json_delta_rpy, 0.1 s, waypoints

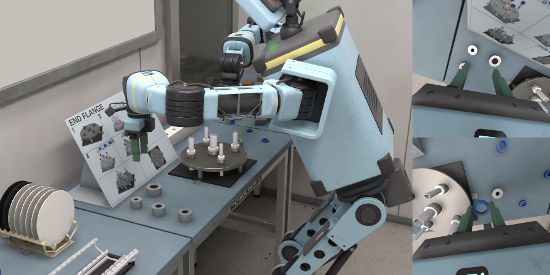R 344 -192 128, -1 1 -100, -17 -99 0, 35. L 518 258 165, 0 0 -100, -1 -100 0, 53. Base. Camera -121 1867 908, 24 -90 -37, -97 -26 -1

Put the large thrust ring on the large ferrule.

{"right": {"position": {"x": 15.4, "y": 97.3, "z": 30.0}, "rotation": {"roll": 0.4, "pitch": -0.6, "yaw": -0.2}, "grip": 0.27}, "left": {"position": {"x": 0.5, "y": 0.0, "z": 0.2}, "rotation": {"roll": -0.3, "pitch": -0.3, "yaw": 0.4}}, "base": {"forward": 0.5, "left": 0.4, "turn_left": 0.0}}
